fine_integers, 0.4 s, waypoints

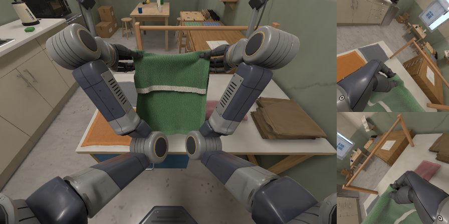R 570 -126 1203, 60 71 -37, 60 -70 -38, 0, tips 15 43 124, 22 52 126, 2 49 125, -13 47 122, -28 49 109. L 573 111 1202, 58 -73 -37, -62 -69 38, 0, tips 15 -39 125, 22 -51 126, 8 -51 126, -13 -47 122, -27 -49 109. Base. Head 0 48. Camera 107 1 1419, 67 0 -74, 0 -100 0
57030,-12643,120292,-21036,-4819,-11690,0,1485,4261,12425,2185,5208,12621,194,4855,12465,-1282,4697,12194,-2785,4934,10927,57271,11093,120246,20886,-5088,11527,0,1467,-3911,12525,2181,-5135,12600,810,-5129,12577,-1260,-4703,12179,-2705,-4912,10949,0,0,0,1,8377

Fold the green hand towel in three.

57451,-12770,120073,-21044,-4797,-11656,0,2117,8479,9747,1797,2446,11204,503,3816,11808,-1281,4728,12192,-2773,4956,10925,57690,11055,120037,20906,-5077,11491,0,2160,-8526,9746,1831,-2495,11208,499,-3912,11881,-1255,-4716,12169,-2747,-4944,10946,-1429,175,-2,12,8382
